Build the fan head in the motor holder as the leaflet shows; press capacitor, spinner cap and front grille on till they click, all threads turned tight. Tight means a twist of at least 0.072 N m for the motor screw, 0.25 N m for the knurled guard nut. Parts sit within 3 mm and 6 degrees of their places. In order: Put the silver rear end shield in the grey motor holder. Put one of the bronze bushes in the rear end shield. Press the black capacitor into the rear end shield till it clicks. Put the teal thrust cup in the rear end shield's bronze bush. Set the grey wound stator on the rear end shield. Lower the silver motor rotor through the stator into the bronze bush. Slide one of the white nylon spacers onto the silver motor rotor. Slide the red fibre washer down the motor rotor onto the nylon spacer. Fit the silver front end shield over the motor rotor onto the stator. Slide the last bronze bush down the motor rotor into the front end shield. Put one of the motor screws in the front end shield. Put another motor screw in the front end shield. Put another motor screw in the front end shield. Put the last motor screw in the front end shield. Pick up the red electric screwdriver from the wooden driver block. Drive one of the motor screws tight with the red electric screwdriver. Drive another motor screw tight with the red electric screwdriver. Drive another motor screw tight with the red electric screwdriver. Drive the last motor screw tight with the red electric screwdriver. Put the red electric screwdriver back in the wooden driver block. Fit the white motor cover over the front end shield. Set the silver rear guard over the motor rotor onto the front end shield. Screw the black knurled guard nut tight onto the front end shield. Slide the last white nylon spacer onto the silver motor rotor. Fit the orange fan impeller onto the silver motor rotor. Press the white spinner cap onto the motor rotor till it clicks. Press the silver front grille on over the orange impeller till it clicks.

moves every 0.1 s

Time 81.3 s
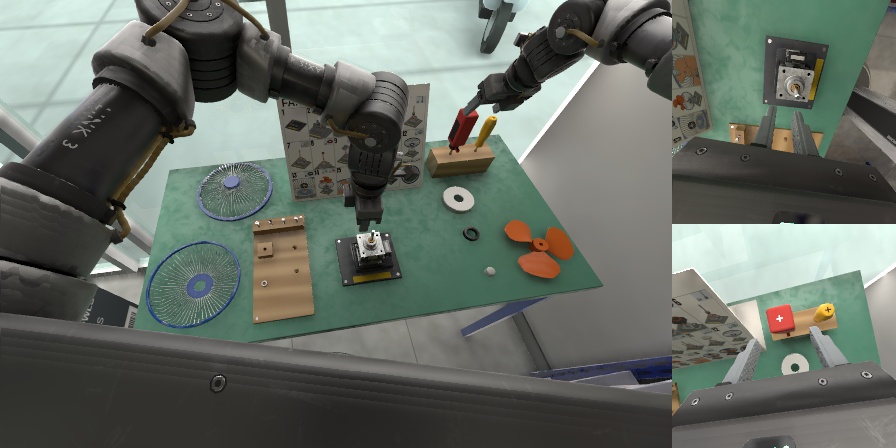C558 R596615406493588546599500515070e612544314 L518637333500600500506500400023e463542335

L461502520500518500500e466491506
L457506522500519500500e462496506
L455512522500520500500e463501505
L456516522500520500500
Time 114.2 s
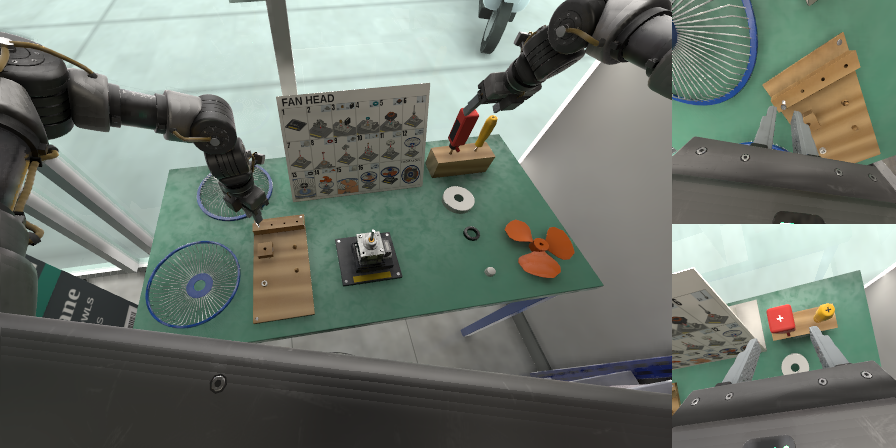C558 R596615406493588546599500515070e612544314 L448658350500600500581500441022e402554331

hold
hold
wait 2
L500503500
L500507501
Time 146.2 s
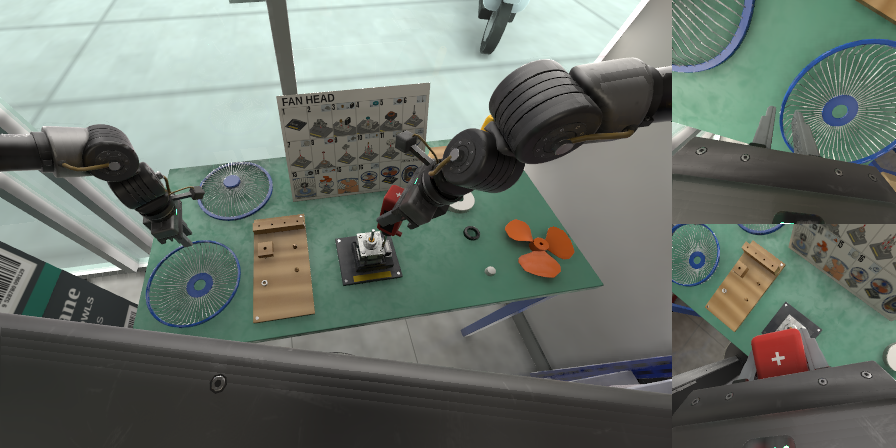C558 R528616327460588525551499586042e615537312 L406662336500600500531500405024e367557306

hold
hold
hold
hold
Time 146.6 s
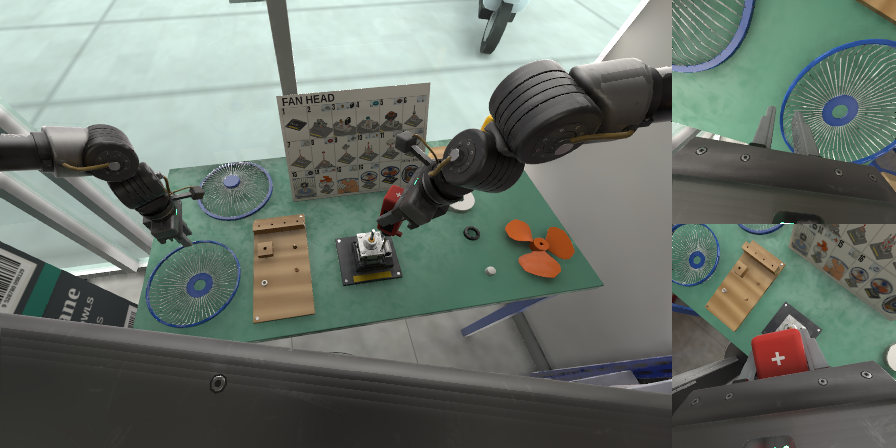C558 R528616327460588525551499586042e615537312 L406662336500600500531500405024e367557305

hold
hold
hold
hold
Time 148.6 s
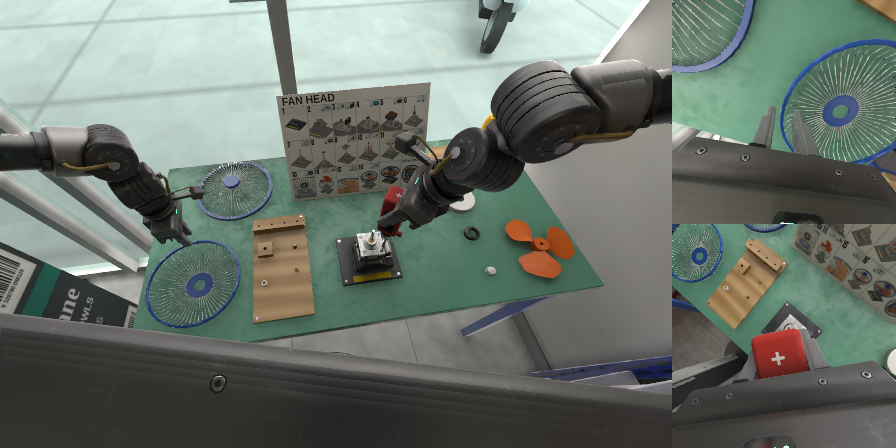C558 R528616327459588523548500588042e616538311 L406662336500600500531500405024e367557305

R500495499
R500491499500502500500
R500489499500506500500
R500492500500505500500
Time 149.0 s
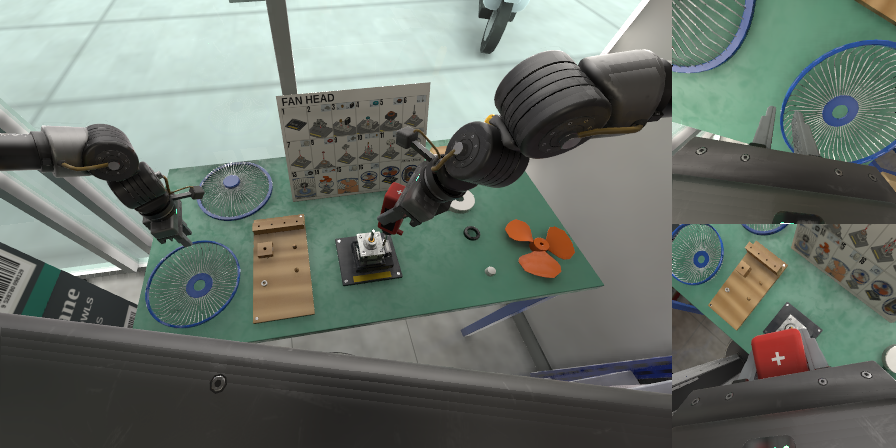C558 R528613326460588523551500586042e615536311 L406662336500600500531500405024e367557305

hold
hold
hold
R500494499
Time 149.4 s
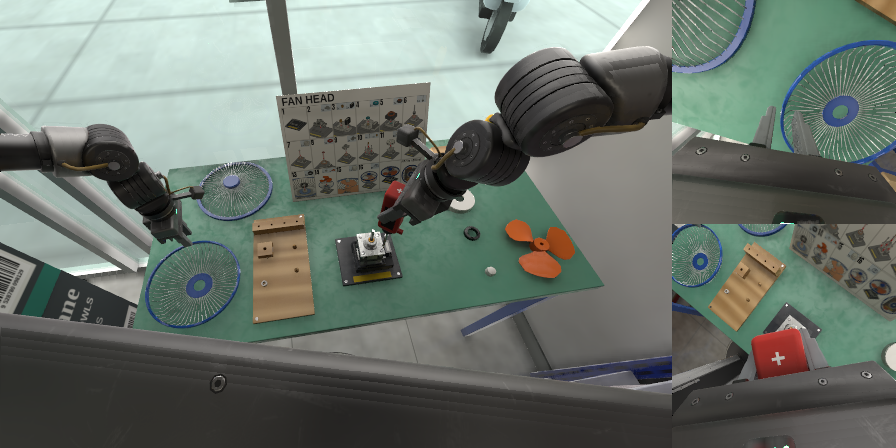C558 R528613326460588524551500586042e615535311 L406662336500600500531500405024e367557305

R500489499
R500487500
R501489501500501500500
R505493506500502500500
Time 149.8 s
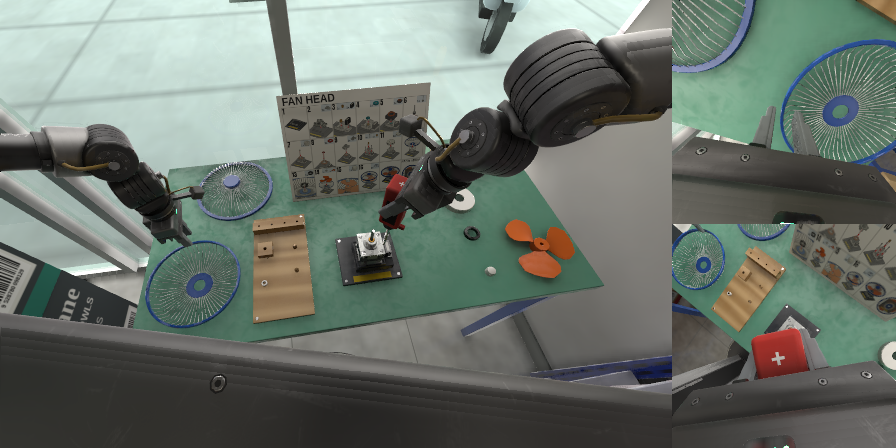C558 R528609327460588524552500586042e615532310 L406662336500600500531500405024e367557305

R510497513500504500500
R517500522499506499500
R523500530499508499500e510499493
R528500538499511499500e510499493
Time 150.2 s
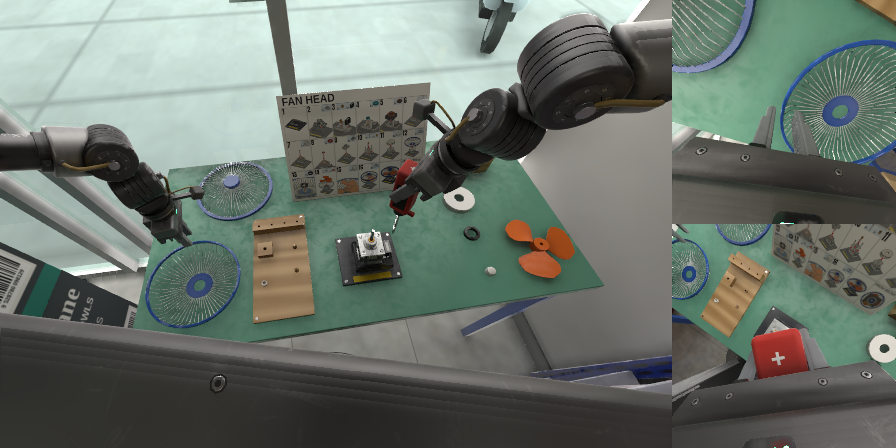C558 R534609335463589526558501581042e619532308 L406662336500600500531500405024e367557305

R531500543499512499500e509501494
R533502544499513499500e508503495
R534503545500513499500
R534503546500513499500
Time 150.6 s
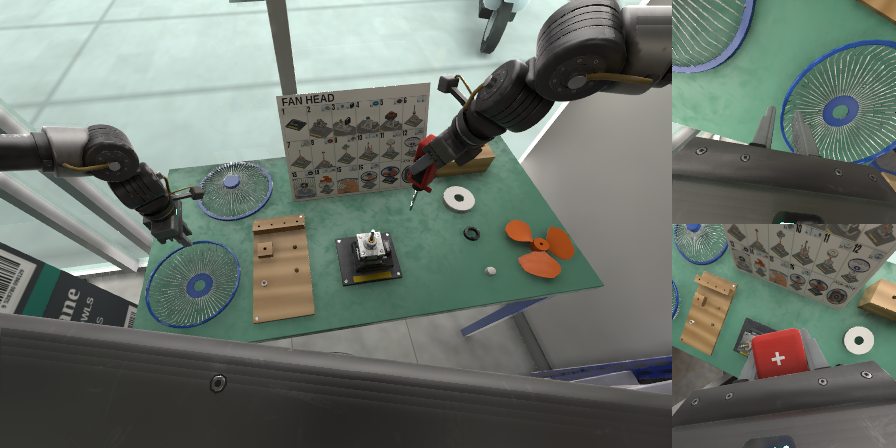C558 R549610356470590531573501568042e622533306 L406662336500600500531500405024e367557305

R534502545500513499500
R533502545501513499500
R533503545501513499500e494503505
R533503545501513499500e491503507
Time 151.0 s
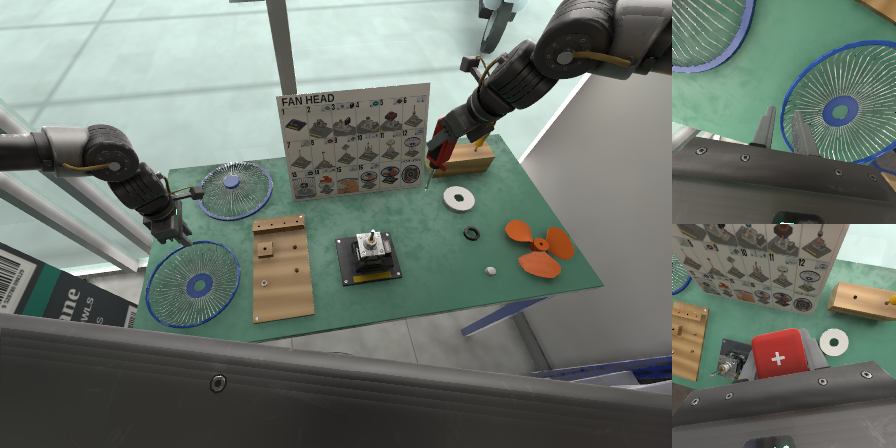C558 R563612375477590536585500553042e622536307 L406662336500600500531500405024e367557305

R533502546501513499500e487502509
R532503546501513500500e484504511
R532502546502513500500
R532502545502513500500
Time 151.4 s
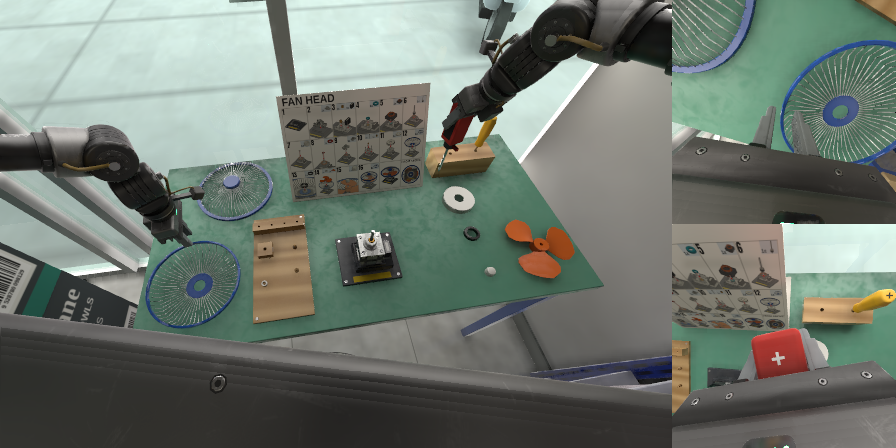C558 R577614394484590541593500537042e616538311 L406662336500600500531500405024e367557305

R533503545502513500500
R531502543502512500500
R527503539502511500500
R521502532502509500500
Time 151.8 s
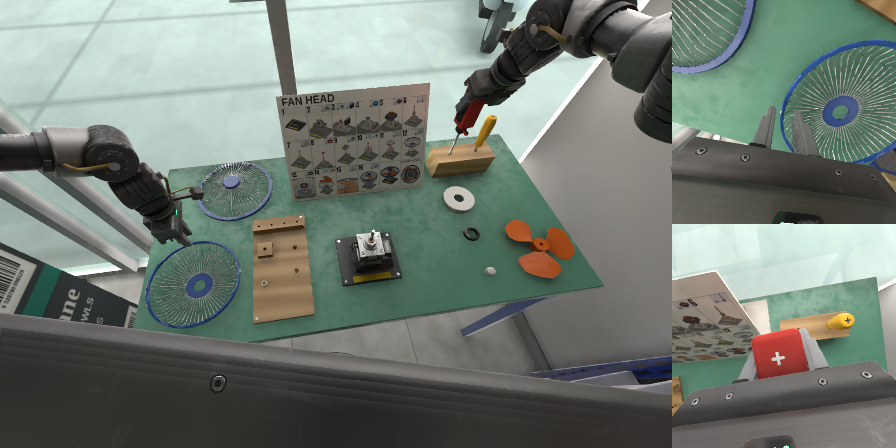C558 R590616411490589544598501521042e602543318 L406662336500600500531500405024e367557305

R515502524502507500500
R509502515502504500500
R504503507
R501502503
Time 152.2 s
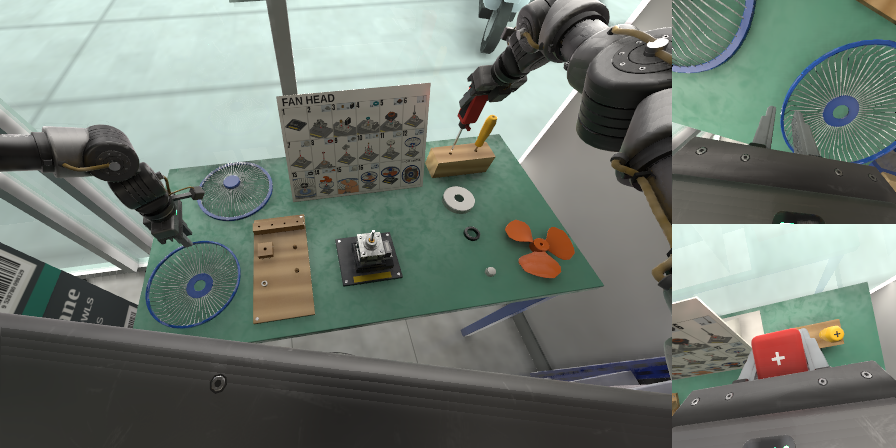C558 R594617417492588546599500516042e590549322 L406662336500600500531500405024e367557305

R500503500
hold
hold
hold
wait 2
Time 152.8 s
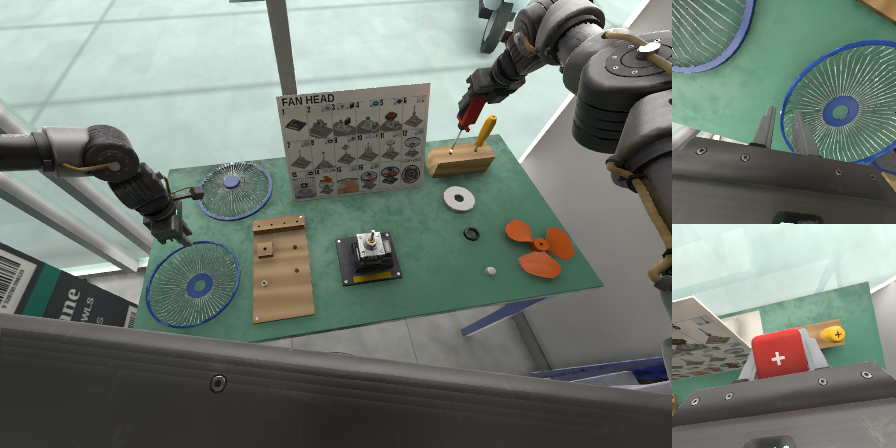C558 R593618417492588546599500517042e589550322 L406662336500600500531500405024e367557305

hold
R499497500
hold
R500498499
hold
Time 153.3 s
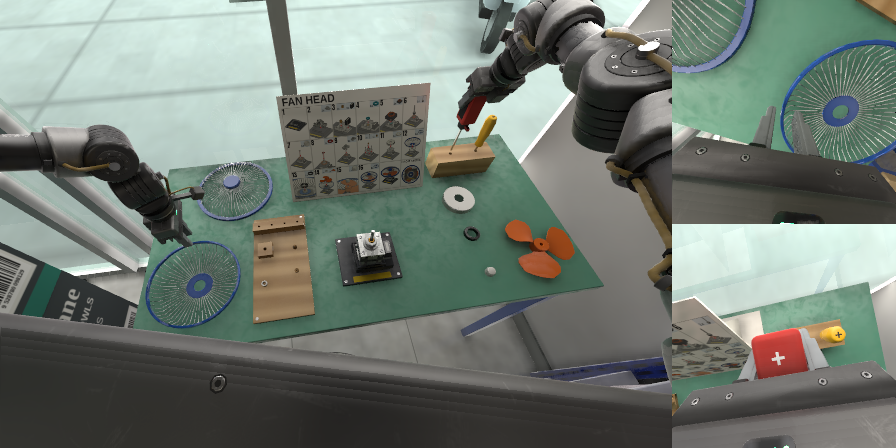C558 R593618417492588546599500517042e589550322 L406662336500600500531500405024e367557305

hold
R501501500
R501503501
R501507501
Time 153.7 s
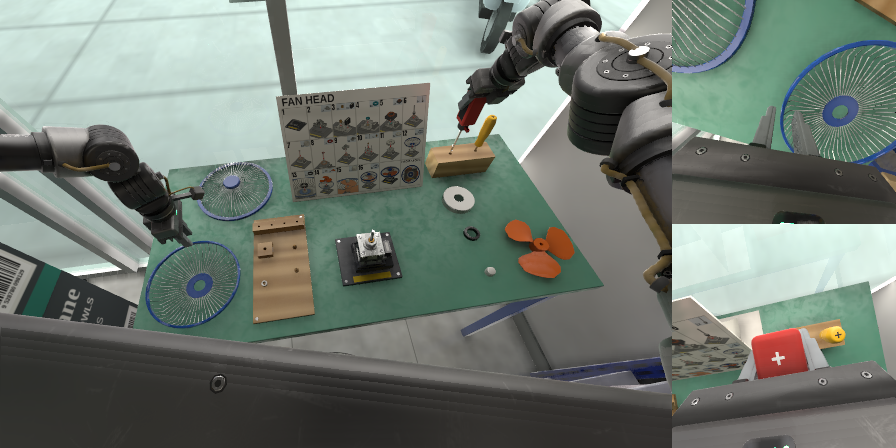C558 R593619417492588546599500517042e587551323 L406662336500600500531500405024e367557305

R501510501
R500515499e501509500
R500519499e500512499
R501522499e497516500
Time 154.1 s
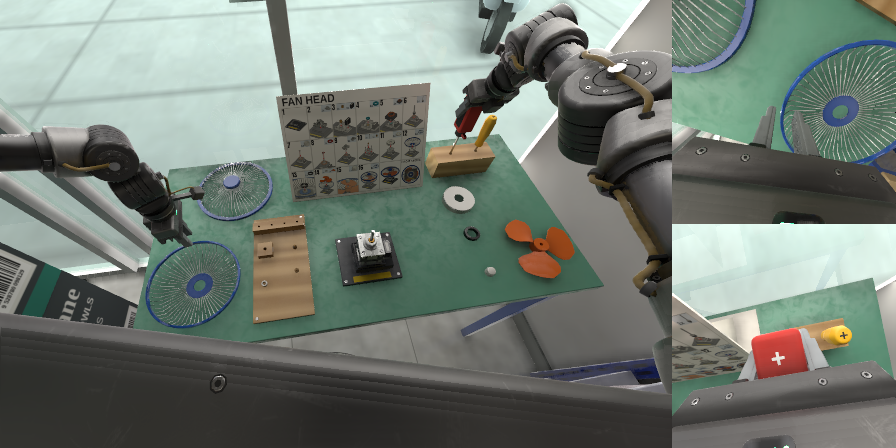C558 R594626417492588546599501517042e587556323 L406662336500600500531500405024e367557305

R499525500e493520499
R500523500e492520500
R500520500e493518500
R500512500e497511499
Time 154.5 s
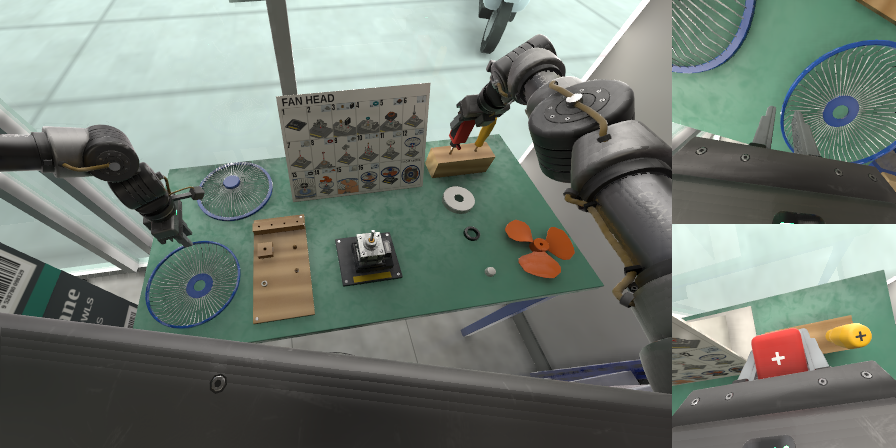C558 R594635417492589546599500517042e584564322 L406662336500600500531500405024e367557305

R500506499e501504499
Re503499500
hold
hold
hold
